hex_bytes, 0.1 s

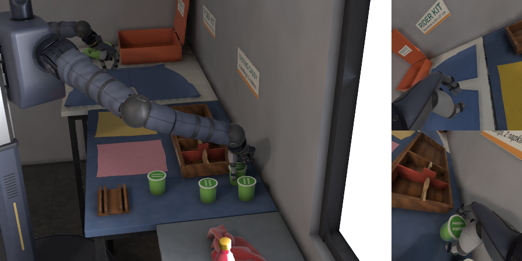R 132 910 1542, 2 100 5, 34 -5 94, 67, tips 15 6 124, 24 89 126, 6 88 125, -10 40 66, -21 39 60. L -394 788 2238, 0 100 0, -77 0 -64, 22, tips 15 -28 124, 24 -66 125, 7 -65 125, -10 -40 66, -22 -39 59. Base. Camera 960, 0 44 90, 100 1 0

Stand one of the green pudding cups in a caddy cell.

80080080080080080062C8018198008007E08007FF7D7800800800800800800800800800800800800800C4A800800800800800800800800800800800800800800800800800800
